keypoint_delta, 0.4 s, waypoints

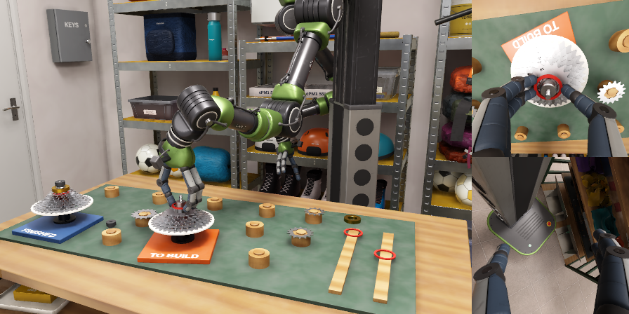R 219 508 1702, 8 82 -56, -58 -42 -70, 126, tips 0 -75 146, 12 74 147, -12 74 147. L -137 339 925, 1 100 -1, -83 1 55, 37, tips 0 25 145, 12 -28 147, -12 -29 147. Base. Camera 1352, 0 24 97, 100 2 0

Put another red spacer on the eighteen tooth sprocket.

R500500500i500500500m500500500 L500504500504500497496500502t500500500 B500500500
